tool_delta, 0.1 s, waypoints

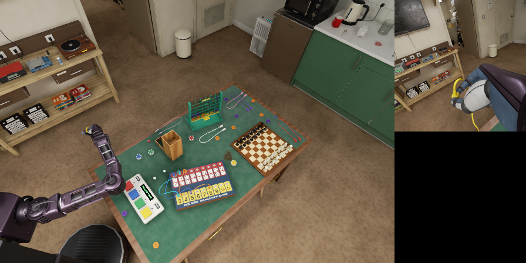R -634 1055 762, -81 58 13, 16 0 99, 2, tips 12 28 104, 13 48 105, 6 38 53, -9 35 47, -18 35 43. Base. Camera 1472, 0 81 59, 100 0 0

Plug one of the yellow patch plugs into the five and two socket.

R519500488500500500498t501512495i502487495m500500500r501499501l501499501 B500500500
